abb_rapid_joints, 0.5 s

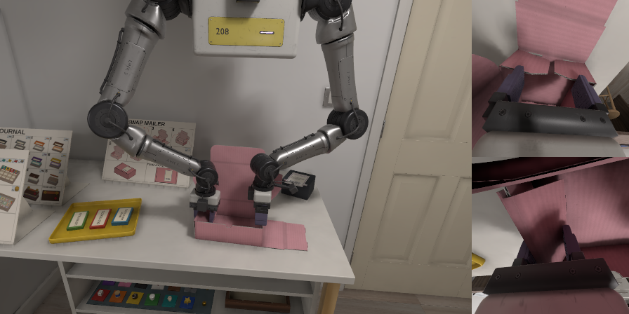R joints 22 27 -110 92 15 -62 -68, 108 -122 840, -1 -4 -100, 18 98 -4, 41. L joints -2 23 -71 97 7 -75 -29, 137 72 879, -3 1 -100, 99 -16 -3, 84. Torso joints 749. Base. Camera 911 -59 1401, -92 5 -38, 4 100 3
T_ROB_R: MoveAbsJ [21.7,27.2,-110.4,92.0,14.6,-62.3,-68.3], vmax, fine, tool0;
T_ROB_R: g_MoveTo 41.3;
T_ROB_L: MoveAbsJ [-2.0,23.3,-70.7,96.6,7.2,-74.8,-28.8], vmax, fine, tool0;
T_ROB_L: g_MoveTo 84.1;
Set_torso [749.3];
Set_base [0.0,0.0,0.0];

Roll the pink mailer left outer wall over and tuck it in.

T_ROB_R: MoveAbsJ [21.0,26.8,-110.5,89.3,14.1,-60.7,-68.4], vmax, fine, tool0;
T_ROB_R: g_MoveTo 8.3;
T_ROB_L: MoveAbsJ [-1.7,22.9,-70.8,94.6,8.3,-73.8,-29.6], vmax, fine, tool0;
T_ROB_L: g_MoveTo 84.8;
Set_torso [748.5];
Set_base [0.0,0.1,0.0];
